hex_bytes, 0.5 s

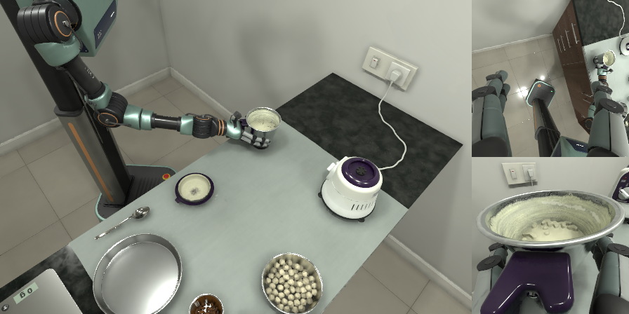R 113 865 854, 95 24 19, 20 0 -98, 126, tips 0 -75 146, 12 68 147, -12 68 147. L -245 405 1351, 40 91 -8, 36 -23 -90, 126, tips 0 75 145, 12 -74 147, -12 -74 147. Camera 940, 1 77 64, 100 -2 0

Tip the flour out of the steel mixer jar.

80880E8067F88007FE1408008008008007B58028007708018007FF800800800800000800800800800800800800800800
